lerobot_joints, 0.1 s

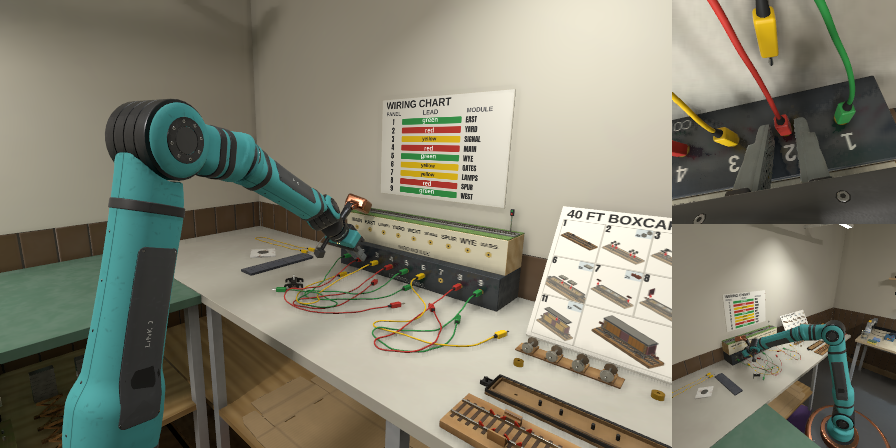R joints 14 10 106 -32 24 43, 839 -251 53, 59 -38 -71, 54 84 0, 21. Camera -335 -447 417, 95 22 -21, 22 -97 0
{"j1.pos": 14.5, "j2.pos": 10.4, "j3.pos": 105.6, "j4.pos": -32.3, "j5.pos": 24.0, "j6.pos": 43.1, "grip.pos": 19}

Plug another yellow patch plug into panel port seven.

{"j1.pos": 14.2, "j2.pos": 9.7, "j3.pos": 105.8, "j4.pos": -32.0, "j5.pos": 24.6, "j6.pos": 42.9, "grip.pos": 19}
